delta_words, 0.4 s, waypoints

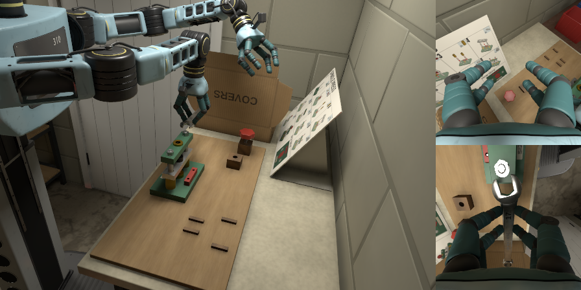R -49 427 851, 0 100 0, -96 0 28, 14, tips 18 -15 130, 19 16 131, -19 13 131, -19 -14 131. L 155 270 896, 44 64 -63, -82 0 -57, 53, tips 19 35 131, 19 -34 131, -19 -34 131, -19 34 131. Base. Camera 1443, 4 52 85, 100 -7 0

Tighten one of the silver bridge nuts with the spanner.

R down 10 near 3 tipaway 0 close 14t500523489i500466479m500467478r500534479 L near 1 open 1t500500500i500499500m500500500r500500500 B500500500
